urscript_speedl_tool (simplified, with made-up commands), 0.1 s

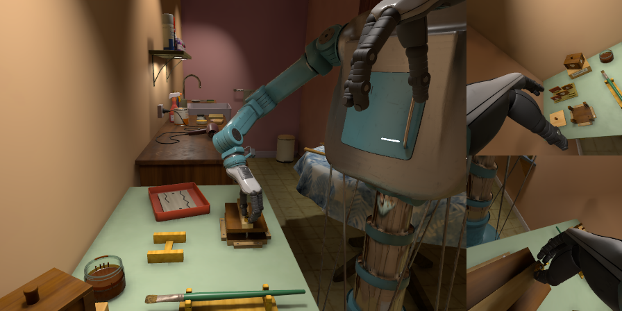R 51 391 765, 0 100 0, 47 0 -88, 22, tips 11 27 124, 23 64 125, 6 65 126. L 179 25 348, 0 100 0, 88 0 47, 96, tips 15 12 123, 21 -106 124, 4 -106 125. Base. Camera 1279, 0 28 96, 100 -1 0

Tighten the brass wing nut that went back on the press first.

right: speedl(in_tool([-0.002, 0.007, -0.001, -0.07, -0.03, 0.86]), a=5)
right: rq_move(236)
right: set_thumb([0.010, 0.009, 0.001])
right: set_index([0.000, 0.000, 0.000])
right: set_middle([0.003, -0.010, -0.007])
left: speedl(in_tool([0.000, 0.000, 0.000, 0.00, 0.00, 0.00]), a=5)
left: rq_move(0)
left: set_thumb([0.000, 0.000, 0.000])
left: set_index([0.000, 0.000, 0.000])
left: set_middle([0.000, 0.000, 0.000])
set_base([0.000, 0.000, 0.00])
